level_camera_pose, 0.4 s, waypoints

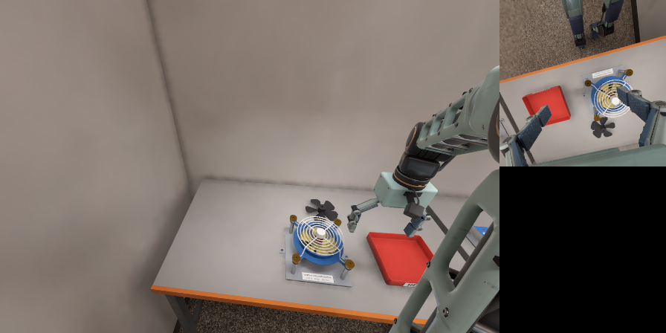R 355 476 354, 0 100 0, -99 0 11, 138. Base. Camera 1574, 0 59 81, 100 0 0
R589619338500600500401500511138 B500500500

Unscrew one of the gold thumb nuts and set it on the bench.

B535521489
